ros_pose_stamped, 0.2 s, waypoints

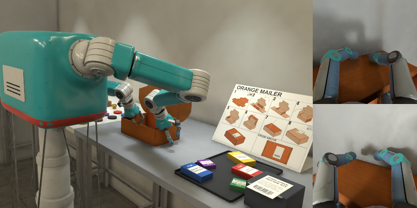R 474 -185 26, 49 -6 -87, -59 71 -38, 46, tips 0 -30 123, 30 0 123, 0 30 123, -30 0 123. L 479 61 28, 47 6 -88, 62 69 38, 21, tips 0 19 121, 24 0 121, 0 -15 121, -14 0 120. Base. Camera -454 -991 448, 70 68 -21, 71 -71 4
right_pose: {position: {x: 0.4743, y: -0.1846, z: 0.0263}, orientation: {x: -0.357, y: 0.898, z: -0.124, w: 0.224}}
right_gripper: {position: 0.0461}
right_thumb: {thumb_x: 0.0000, thumb_y: -0.0297, thumb_z: 0.1231}
right_index: {index_x: 0.0301, index_y: 0.0000, index_z: 0.1233}
right_middle: {middle_x: 0.0000, middle_y: 0.0298, middle_z: 0.1233}
right_ring: {ring_x: -0.0300, ring_y: 0.0000, ring_z: 0.1231}
left_pose: {position: {x: 0.4793, y: 0.0606, z: 0.0277}, orientation: {x: 0.377, y: 0.894, z: 0.123, w: 0.210}}
left_gripper: {position: 0.0208}
left_thumb: {thumb_x: 0.0000, thumb_y: 0.0191, thumb_z: 0.1211}
left_index: {index_x: 0.0245, index_y: 0.0000, index_z: 0.1211}
left_middle: {middle_x: 0.0000, middle_y: -0.0151, middle_z: 0.1205}
left_ring: {ring_x: -0.0137, ring_y: 0.0000, ring_z: 0.1202}
base: {forward: 0.0000, left: 0.0000, turn_left: 0.000}

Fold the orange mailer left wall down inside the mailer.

right_pose: {position: {x: 0.4734, y: -0.1825, z: 0.0189}, orientation: {x: -0.351, y: 0.899, z: -0.137, w: 0.222}}
right_gripper: {position: 0.0584}
right_thumb: {thumb_x: 0.0000, thumb_y: -0.0347, thumb_z: 0.1231}
right_index: {index_x: 0.0351, index_y: 0.0000, index_z: 0.1233}
right_middle: {middle_x: 0.0000, middle_y: 0.0384, middle_z: 0.1243}
right_ring: {ring_x: -0.0350, ring_y: 0.0000, ring_z: 0.1231}
left_pose: {position: {x: 0.4814, y: 0.0640, z: 0.0129}, orientation: {x: 0.368, y: 0.892, z: 0.138, w: 0.223}}
left_gripper: {position: 0.0284}
left_thumb: {thumb_x: 0.0000, thumb_y: 0.0240, thumb_z: 0.1221}
left_index: {index_x: 0.0289, index_y: 0.0000, index_z: 0.1223}
left_middle: {middle_x: 0.0000, middle_y: -0.0215, middle_z: 0.1215}
left_ring: {ring_x: -0.0196, ring_y: 0.0000, ring_z: 0.1217}
